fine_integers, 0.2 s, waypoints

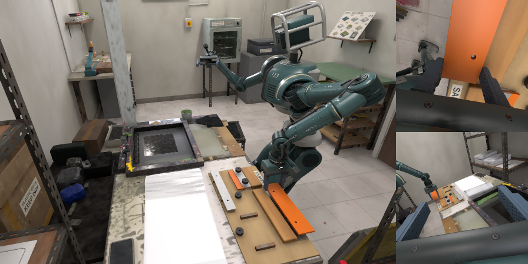R 467 -229 375, 7 100 -7, 100 -7 -5, 110. L 170 483 50, 0 0 -100, 96 28 0, 58. Base. Camera 406 1254 701, 7 -88 -47, -100 -7 -2
46672,-22880,37488,-13372,-11846,-11916,11000,16998,48281,4980,-18816,-25126,27,5783,0,0,0

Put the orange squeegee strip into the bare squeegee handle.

46674,-22893,37488,-13372,-11845,-11917,11000,16999,48277,4280,-18786,-25108,0,4786,-15,-7,0
